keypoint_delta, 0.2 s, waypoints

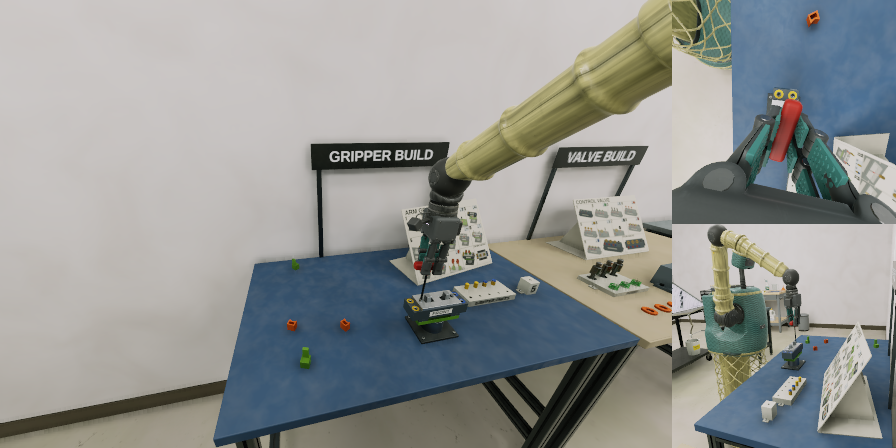R 245 327 499, -3 100 1, -2 -1 100, 19. Base. Camera 559, 0 39 92, 100 0 0

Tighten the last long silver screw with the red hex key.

R498498500500500518514501479 B500500500
